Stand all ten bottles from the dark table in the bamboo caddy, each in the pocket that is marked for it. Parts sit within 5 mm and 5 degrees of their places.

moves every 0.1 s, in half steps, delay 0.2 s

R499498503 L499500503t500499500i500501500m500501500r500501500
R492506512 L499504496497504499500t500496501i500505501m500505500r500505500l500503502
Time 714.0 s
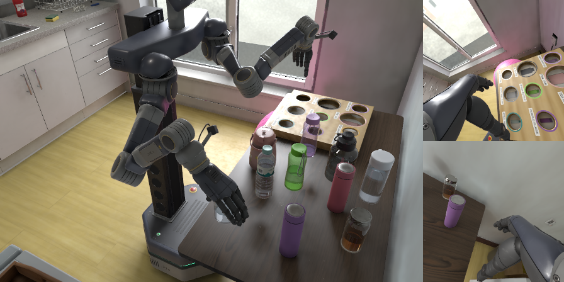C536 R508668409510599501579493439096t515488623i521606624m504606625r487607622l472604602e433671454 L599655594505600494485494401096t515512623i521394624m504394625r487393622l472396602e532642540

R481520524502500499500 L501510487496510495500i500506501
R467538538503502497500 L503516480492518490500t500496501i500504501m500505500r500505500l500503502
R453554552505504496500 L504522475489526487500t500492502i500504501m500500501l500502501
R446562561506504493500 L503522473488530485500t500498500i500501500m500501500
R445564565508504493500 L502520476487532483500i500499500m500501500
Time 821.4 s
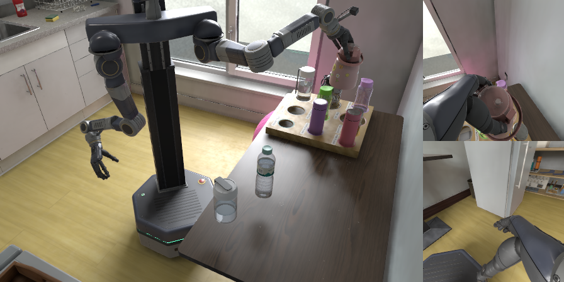C536 R371770570559580489483500402096t515488623i521606624m504606625r487607622l472604602e407708574 L645637593545587478456500410081t514501624i521406625m504404625r487409621l472410609e543619547

L558582513499494498500e538550539
L544592505499496498500e526556529
L532598499e516556520
L520600497e509556514
L509592497e503548507
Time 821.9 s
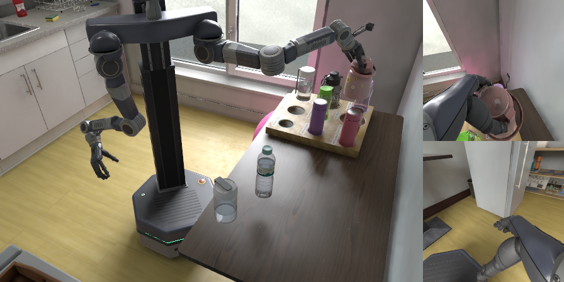C536 R371770570559580490483500402096t515488623i521606624m504606625r487607622l472604602e407708574 L663657600547586481463500407081t515500624i521406625m504404625r487409621l472410609e556631560

L504580499
L500560500
L496542501
L496516501
L494500500
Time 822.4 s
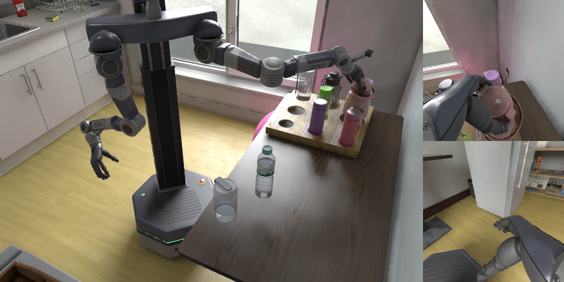C536 R371770570559580490483500402096t515488623i521606624m504606625r487607622l472604602e407708574 L667682599547586481463500407081t515500624i521406625m503404625r487409621l472410609e557644562

hold
L496494501
hold
hold
hold
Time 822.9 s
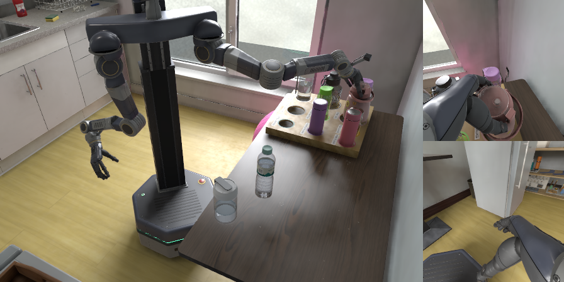C536 R371770570559580490483500402096t515488623i521606624m504606625r487607622l472604602e407708574 L667684599548586481463500407081t515500624i521406625m503404625r487409621l472410609e557645562

hold
hold
hold
hold
L494496500
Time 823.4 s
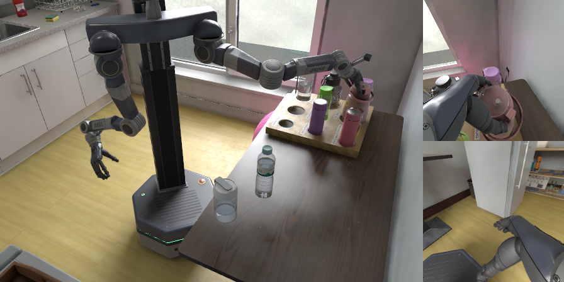C536 R371770570559580490483500402096t515488623i521606624m504606625r487607622l472604602e407708574 L667685599547586481463500407081t515500624i521406625m503404625r487409621l472410609e557645562

L494500500
L493504498
L492506501
L494506502498500501500
L496504501
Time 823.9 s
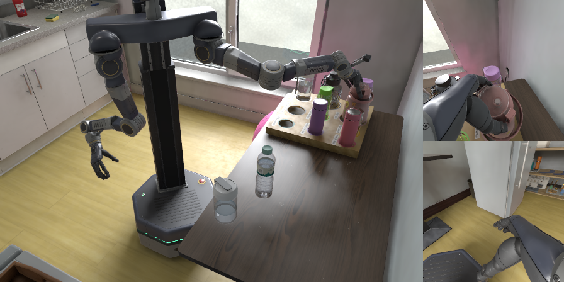C536 R371770570559580490483500402096t515488623i521606624m504606625r487607622l472604602e407708574 L667686599548586481463500407081t515500624i521406625m503404625r487409621l472410609e556646562

L496504501
L496504501
L496504501
L496506501
L496508501t501463497i499521500m502510499r500505501
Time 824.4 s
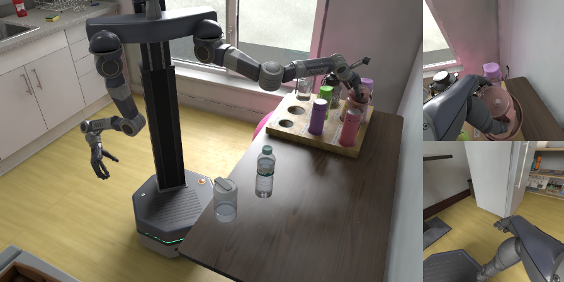C536 R371770570559580490483500402096t515488623i521606624m504606625r487607622l472604602e407708574 L667689599547586481463499407081t515500624i521406625m503404625r487409621l472410609e556648562

L496512501
L498516501
L500520500
L500498500500500500500
hold
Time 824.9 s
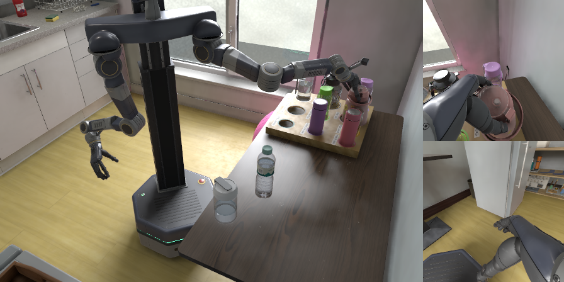C536 R371770570560580490483500402096t515488623i521606624m504606625r487607622l472604602e407707574 L666689599548586481464500407081t516501624i521406625m504404625r487409622l472410609e556649562

L504498499
hold
hold
hold
hold
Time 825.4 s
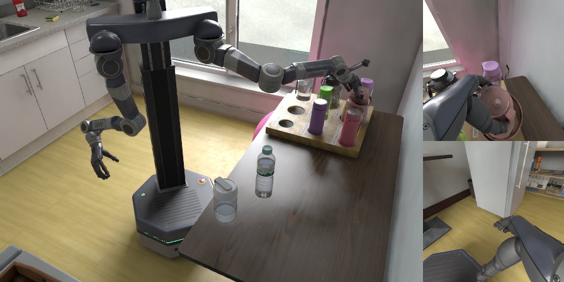C536 R371770570559580490483500402096t515488623i521606624m504606625r487607622l472604602e407708574 L667691599547586481463499407081t515501624i521406625m504404625r487409622l472410609e556649562

L498496501500500500500
L498498501
L496500501
L496502501
L496502501
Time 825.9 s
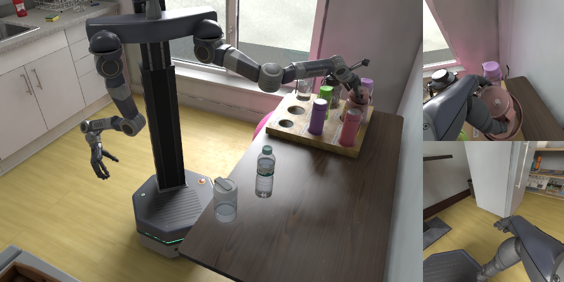C536 R371770570559580490483500402096t515488623i521606624m504606625r487607622l472604602e407708574 L667690599547586481464500407081t515501624i521406625m504404625r487409622l472410609e556649562

L496502501
L496502501
L496502501m500510500r501504500
L496500501
L496502501
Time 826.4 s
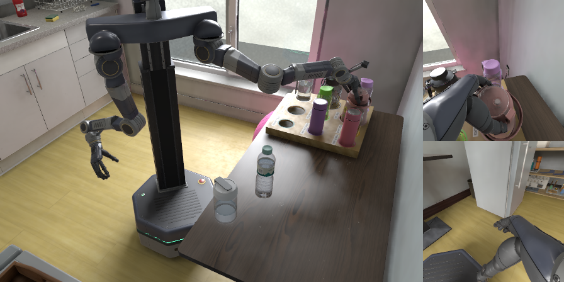C536 R371770570559580490483500402096t515488623i521606624m504606625r487607622l472604602e407708574 L667692599548586481464500407081t515501624i521406625m504404625r487409622l472410609e556650563

L496502501
L496502501
L496502501
L496502501
L496500501
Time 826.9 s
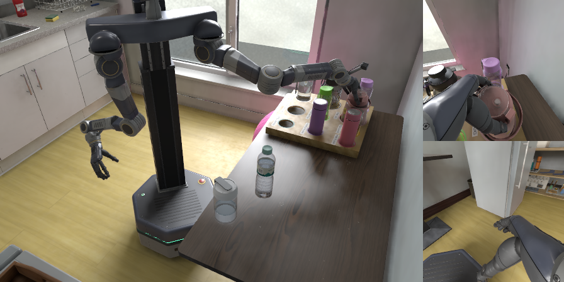C536 R371770570559580490483500402096t515488623i521606624m504606625r487607622l472604602e407708574 L666695599548586481464500407081t514500624i521406625m504404625r487408622l472410609e556652563

L496500501
L496504501
hold
L497504503
hold
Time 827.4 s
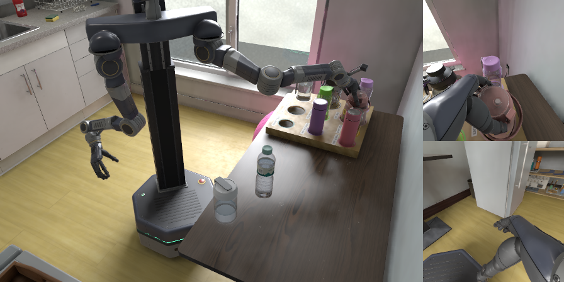C536 R371770570559580490483500402096t515488623i521606624m504606625r487607622l472604602e407708574 L666696599548586481463500407081t515500624i521406625m504404625r487409622l472410609e556652563

L498502501
L498500501
hold
L499498503
L497496499
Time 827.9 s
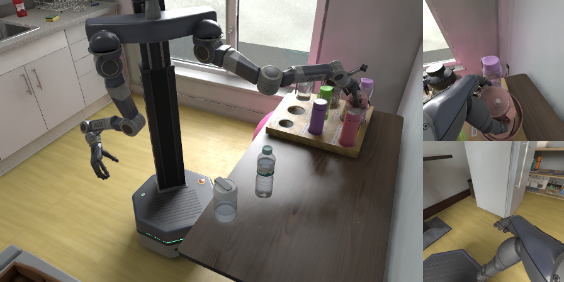C536 R371770570559580490483500402096t515488623i521606624m504606625r487607622l472604602e407707574 L666696599548586481463500407081t515501624i521406625m504404625r487409622l472410609e556653564

hold
L496496500
L494494502
L495494504
L497492503
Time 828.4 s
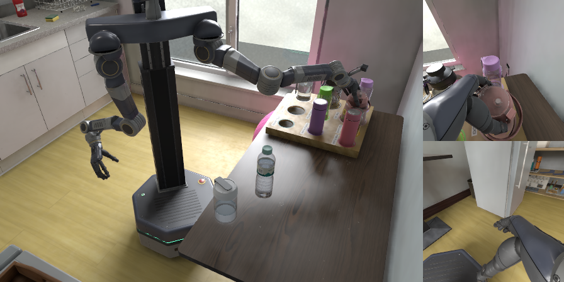C536 R371770570559580490483500402096t515488623i521606624m504606625r487607622l472604602e407708574 L666696599547586481464500407081t515500624i521406625m504404625r487409622l472410609e556652563

L498492505
L500494504
L499498503
L498500501
hold
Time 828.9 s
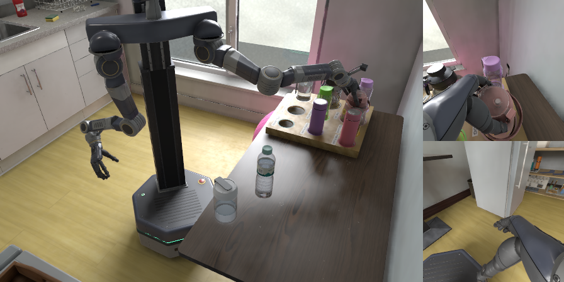C536 R371770570559580490483500402096t515488623i521606624m504606625r487607622l472604602e407708574 L666696599547586481464499407081t515500624i521406625m504404625r487409622l472410609e556652563

L496502501
hold
L494502502
L496502501
L500498500
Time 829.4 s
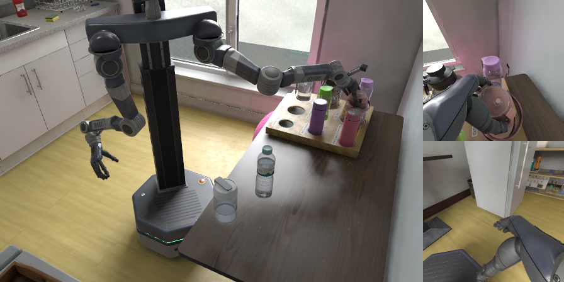C536 R371770570559580490483500402096t515488623i521606624m504606625r487607622l472604602e407708574 L666696599548586481463500407081t515500624i521406625m504404625r487409622l472410609e556653563

L502498499
L502498499
L502496499
hold
L497494499
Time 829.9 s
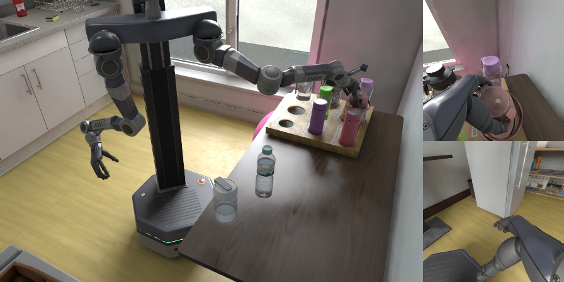C536 R371770570559580490483500402096t515488623i521606624m504606625r487607622l472604602e407708574 L667696599547586481463500407081t515501624i521406625m504404625r487409622l472410609e556653564

L497494497
hold
L494492500
hold
L496496501
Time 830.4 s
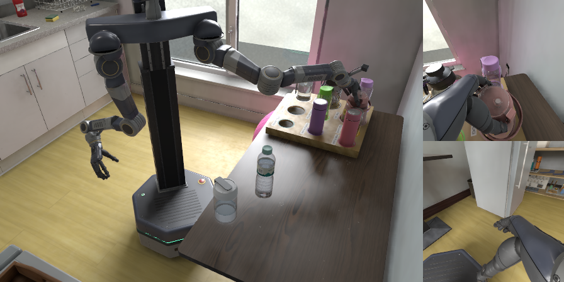C536 R371770570559580490483500402096t515488623i521606624m504606625r487607622l472604602e407708574 L667696598547586481464500407081t515500624i521406625m504404625r487409622l472410609e556653564

L496498501
L496500501
L496502501
hold
L498502501
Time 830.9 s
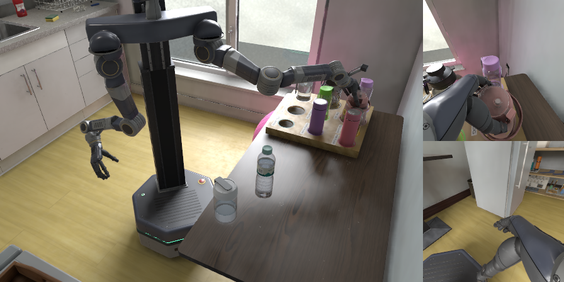C536 R371770570559580490483500402096t515488623i521606624m504606625r487607622l472604602e407708574 L666696598548586481464500407081t515500624i521406625m504404625r487409622l472410609e555653563

L496500501
L494498500
hold
L496496501
L495496504
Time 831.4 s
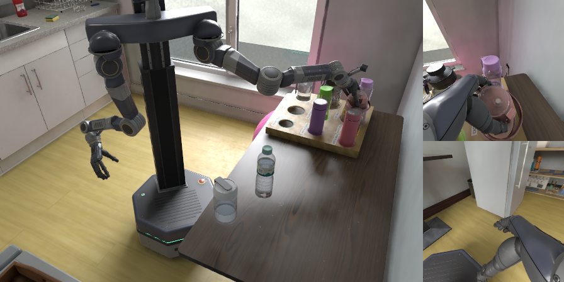C536 R371770570559580490483500402096t515488623i521606624m504606625r487607622l472604602e407708574 L666696598548586481464500407081t515500624i521406625m504404625r487409622l472410609e555653563

L494496502
L494494502
L497494503
L500494504
L500492506
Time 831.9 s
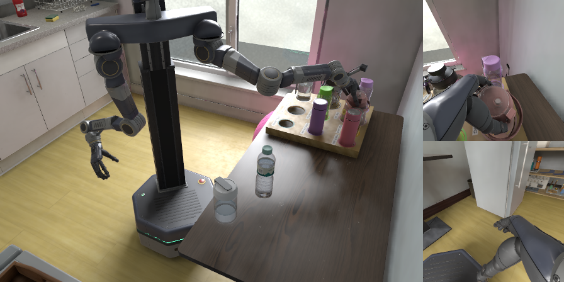C536 R371770570559580490483500402096t515488623i521606624m504606625r487607622l472604602e407708574 L666696599548586481464500407081t515500624i521406625m504404625r487409622l472410609e555653563

L498492507
L497496503
L496498501
L496500501
L496502501
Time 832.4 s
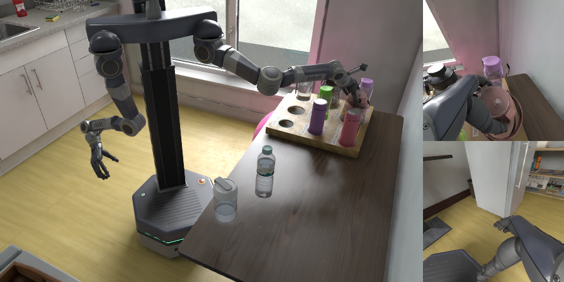C536 R371770570559580490483500402096t515488623i521606624m504606625r487607622l472604602e407708574 L666696599547586481464500407081t515500624i521406625m504404625r487409622l472410609e555653563

L498502501
L496502500
L496500501
L501498502
hold
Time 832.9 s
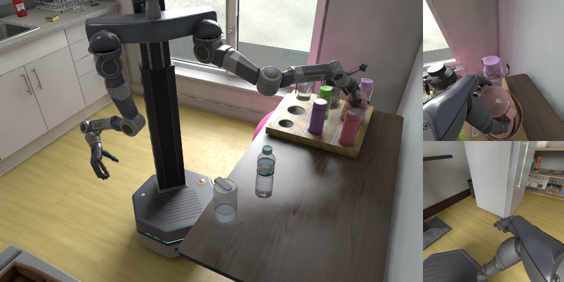C536 R371770570559580490483500402096t515488623i521606624m504606625r487607622l472604602e407708574 L666696599548586481464500407081t515500624i521406625m504404625r487409622l472410609e555653563

hold
L501496502
L503496503
L503494501
L502492499
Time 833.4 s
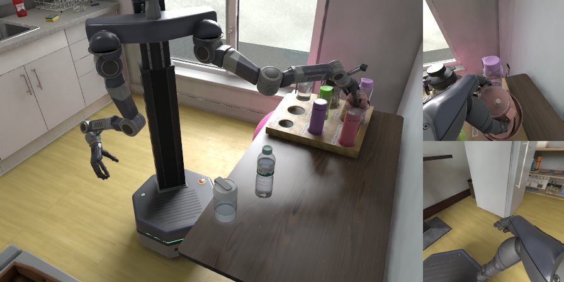C536 R371770570559580490483500402096t515488623i521606624m504606625r487607622l472604602e407708574 L666696599547586481464500407081t515500624i521406625m504404625r487409622l472410609e556653564

L500494500
L498492501
L496492500
L497494499
L498498501
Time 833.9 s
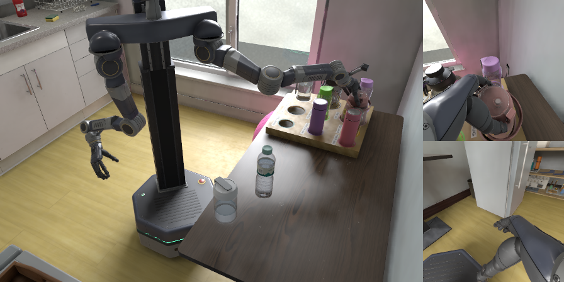C536 R371770570559580490483500402096t515488623i521606624m504606625r487607622l472604602e407708574 L667696599547586481464500407081t515500624i521406625m504404625r487409622l472410609e556653564

L497500503
L496504501
L496504501
L495504504
L496502501
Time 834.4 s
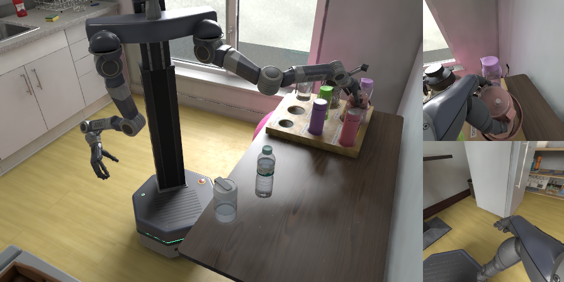C536 R371770570559580490483500402096t515488623i521606624m504606625r487607622l472604602e407708574 L667696599548586481464500407081t515500624i521406625m504404625r487409622l472410609e556653564

L497500497
L497500499
L496500501
hold
Lt499463497m501510500
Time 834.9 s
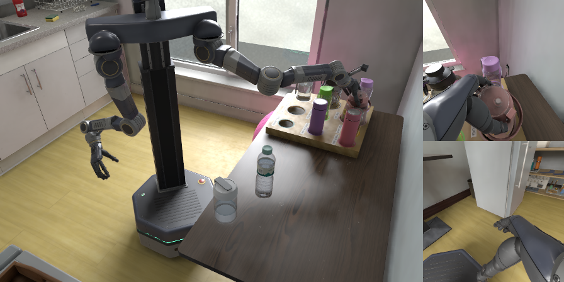C536 R371770570559580490483500402096t515488623i521606624m504606625r487607622l472604602e407708574 L667696599548586481464500407081t516500624i521406625m504404625r487409622l472410609e556653564

L498502501
L498500501
L497498497
L496498495
L498496494
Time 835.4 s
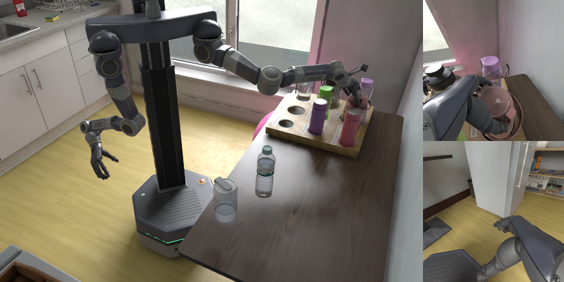C536 R371770570559580490483500402096t515488623i521606624m504606625r487607622l472604602e407708574 L667696599548586481464500407081t515500624i521406625m504404625r487409622l472410609e556653564

L497494497
hold
L496494500
L494494500t502464497
L496496500
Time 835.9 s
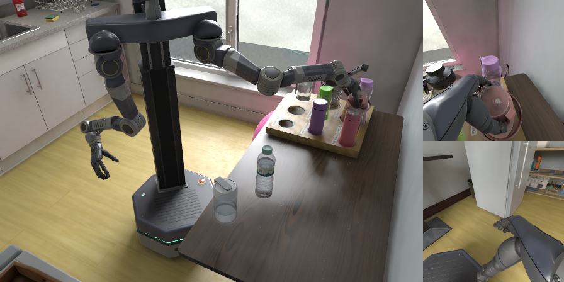C536 R371770570559580490483500402096t515488623i521606624m504606625r487607622l472604602e407708574 L667696598547586481464500407081t514500624i521406625m504404625r487408622l472410609e556653564

hold
L497500499
L498500501
L496500501
L497500499t503464497r500505500
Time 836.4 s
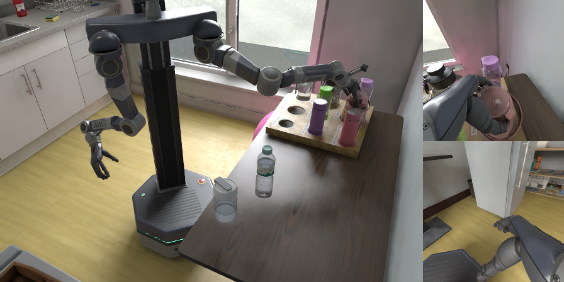C536 R371770570559580490483500402096t515488623i521606624m504606625r487607622l472604602e407708574 L666696598548586481464500407081t514500624i521406625m504404625r487408622l472410609e555653563

L496498500
L494498500
hold
L496494500
L494494500
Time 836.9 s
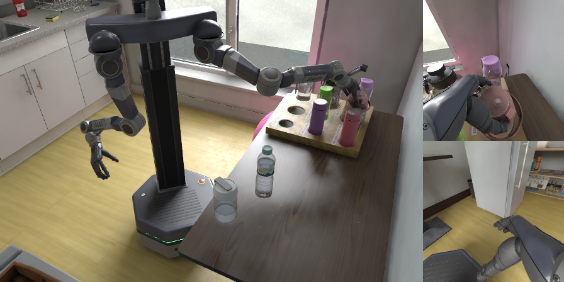C536 R371770570559580490483500402096t515488623i521606624m504606625r487607622l472604602e407708574 L666696598548586481464500407081t515500624i521406625m504404625r487408622l472410609e555654563

hold
L496492501
L495494504
L495496504
L496498501
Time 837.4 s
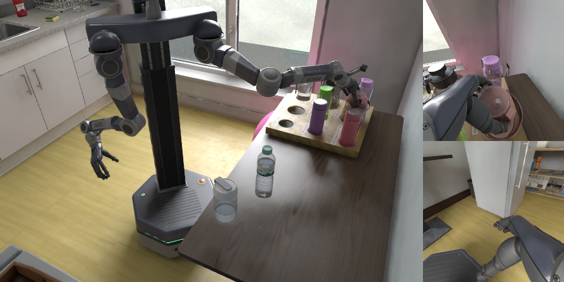C536 R371770570559580490483500402096t515488623i521606624m504606625r487607622l472604602e407708574 L666696598548586481464500407081t515500624i521406625m504404625r487408622l472410609e555654563

L499500503
hold
L496500501
L494498502
L496496506
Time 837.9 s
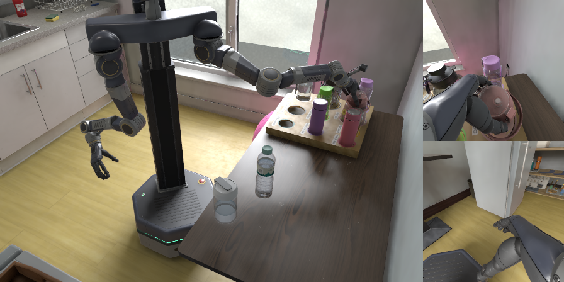C536 R371770570559580489483500402096t515488623i521606624m504606625r487607622l472604602e407708574 L666696599548586481463500407081t516500624i521406625m504404625r487408621l472410609e555654563

L495498504
L497496503
L499494503
L500494504
hold
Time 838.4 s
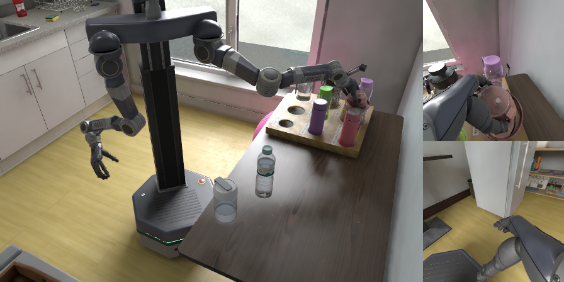C536 R371770570559580490483500402096t515488623i521606624m504606625r487607622l472604602e407708574 L665696599548586481464500407081t516500624i521406625m504404625r487409621l472410609e555654563

L498492505
L500494504t500464497i499522500r501505500
L499498503
hold
L496500501
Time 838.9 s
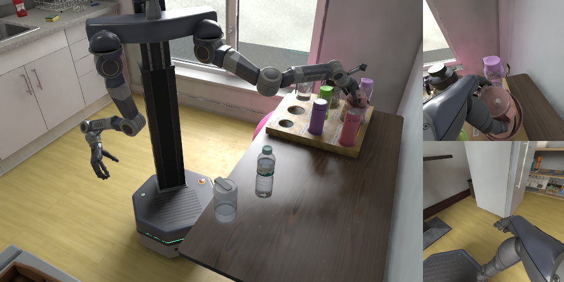C536 R371770570559580490483500402096t515488623i521606624m504606625r487607622l472604602e407708574 L666696600547586481464499407081t516500624i521406625m504404625r487409621l472410609e555654563

L496500501
L494502502
L496502501
L496504501
hold
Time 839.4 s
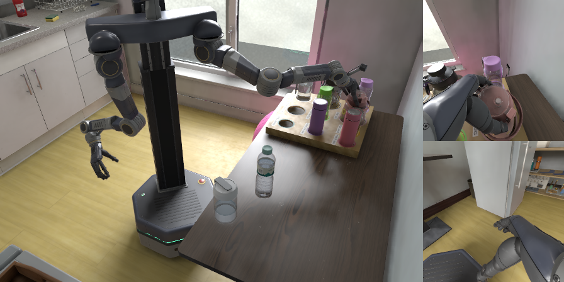C536 R371770570559580490483500402096t515488623i521606624m504606625r487607622l472604602e407708574 L666696600548586481463500407081t516500624i521406625m504404625r487409621l472410609e555654563

hold
L498502501t498464497
L498502501501500502500
hold
hold
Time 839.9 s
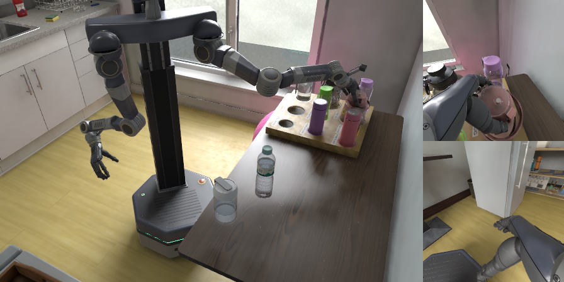C536 R371770570559580490483500402096t515488623i521606624m504606625r487607622l472604602e407708574 L666696599548586481463500407081t516500624i521406625m504404625r487409621l472410609e555654564

L496502501
L497500503
L500498504
hold
L500496504
hold
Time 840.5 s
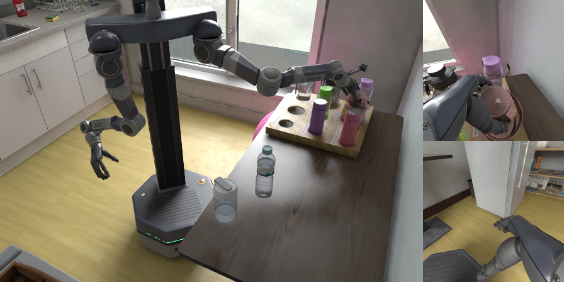C536 R371770570559580490483500402096t515488623i521606624m504606625r487607622l472604602e407708574 L666696600547586481463500407081t516500624i521406625m504404625r487409621l472410609e556654564

L501494504
L503492503
L501494502
hold
L498492501502502499500
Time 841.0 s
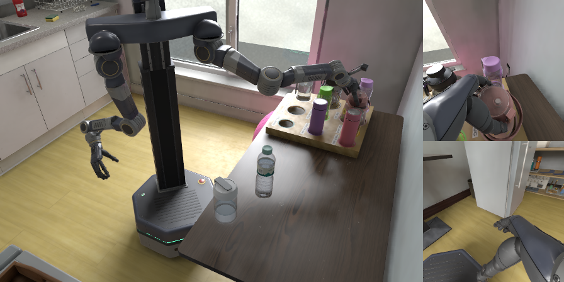C536 R371770570559580490483500402096t515488623i521606624m504606625r487607622l472604602e407708574 L667696600547586481464500407081t515500624i521406625m504404625r487409621l472410609e556653565

L500494500
L499498503
L497500503
L496502501
hold
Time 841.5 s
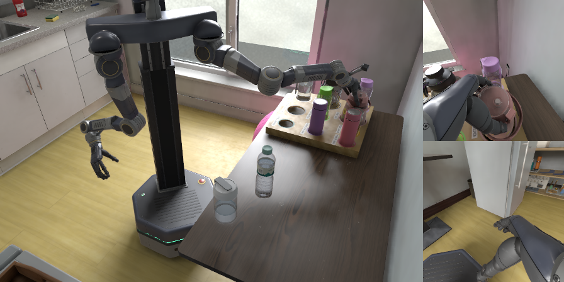C536 R371770570559580490483500402096t515488623i521606624m504606625r487607622l472604602e407708574 L667696600547586481463500407081t514500624i521406625m504404625r487409621l472410609e556653565

L497504503
L498502501
L499500498
L500500500
L500498500
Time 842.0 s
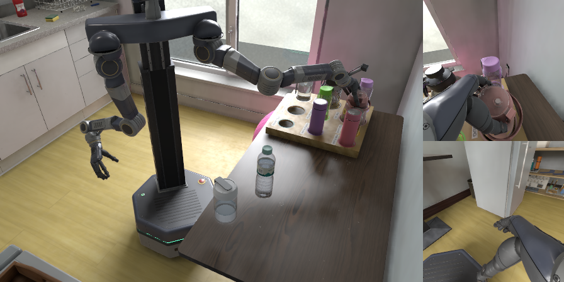C536 R371770570559580490483500402096t515488623i521606624m504606625r487607622l472604602e407707574 L667696600547586481463500407081t515500624i521406625m504404625r487409621l472410609e556654565

L500496496
L502496495
hold
L497494499
hold
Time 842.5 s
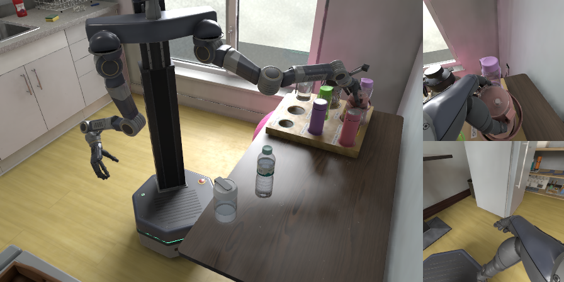C536 R371770570559580490483500402096t515488623i521606624m504606625r487607622l472604602e407708574 L668696599547587481463500407081t514500624i521406625m504404625r487409621l472410609e557654565

L497494497t502464497m500510499r501506501
L495492498
L496496500
L496498501
L496500501r501505500
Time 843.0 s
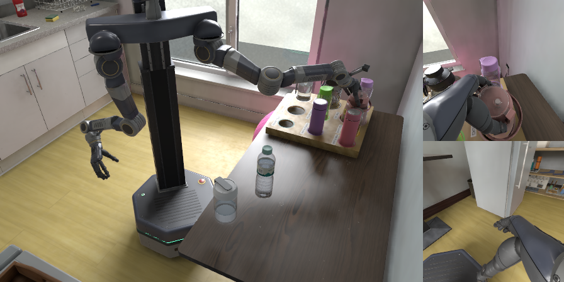C536 R371770570559580490483500402096t515488623i521606624m504606625r487607622l472604602e407708574 L667696598547587482463500407081t514500624i521406625m504404625r487408622l472410609e556654565

L498502501
L499502503
hold
L497500499
L497498497
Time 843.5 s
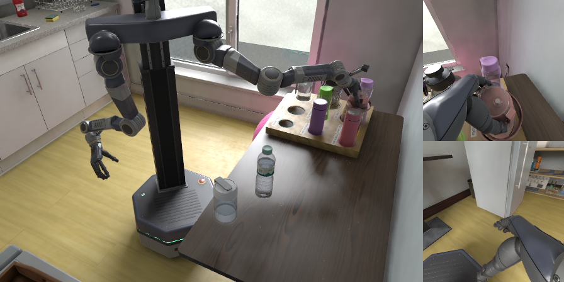C536 R371770570559580489483500402096t515488623i521606624m504606625r487607622l472604602e407708574 L667696598547586482463500407081t515500624i521406625m504404625r487409622l472410609e556654565

L497498497
hold
hold
Lt500482500i500511501m500505500r500503500l500499500
L497498499t499500500i500501500m500501500r500501500l500499500
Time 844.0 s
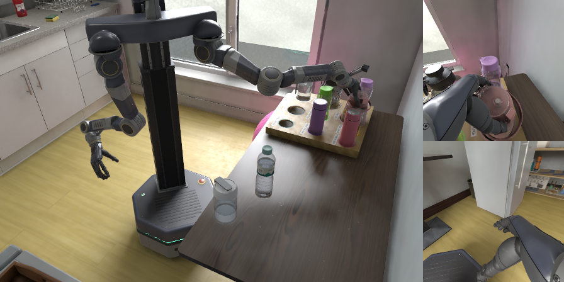C536 R371770570559580490483500402096t515488623i521606624m504606625r487607622l472604602e407708574 L667696598547586482463500407081t515500624i521406625m504404625r487409622l472410609e556654565

L496494500t500502500i500499500m500499500r500498500
L494490500t500503500i500497500m500497500r500497500l500498499
L489480504t500503500i500496500m500496500r500496500l500496499
L482466509t500507500i500493500m500492500r500491500l499489495
L470448511t500509499i500494500m500492500r501488500l500490495
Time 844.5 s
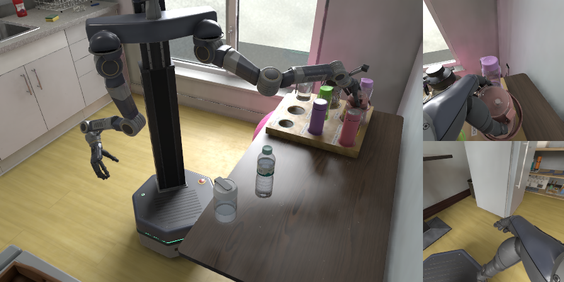C536 R371770570559580490483500402096t515488623i521606624m504606625r487607622l472604602e407708574 L667695598547587482463500407086t515503624i521403625m503402625r487407622l473410609e556654564

L457432512i500494499m500495500l500489495
L442422505i500498499l500495498e471466451
L427420493e462464444
L418432475500502500500l500499499e447472439
L414446459500506500500e436482438
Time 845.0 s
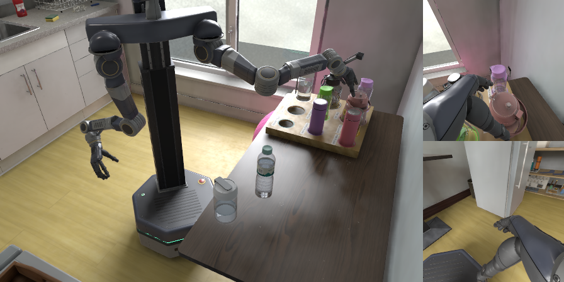C536 R371770570559580489483500402096t515488623i521606624m504606625r487607622l472604602e407707574 L658681600547586481463500407096t515513623i521394624m503393625r488394622l472397603e551648555

L411464445500510500500t500499500e426490440
L411474439500514500500e420496445
L414482434498516501500e415498450
L415486431498518501500e411498456
L416490429497520499500e407498462
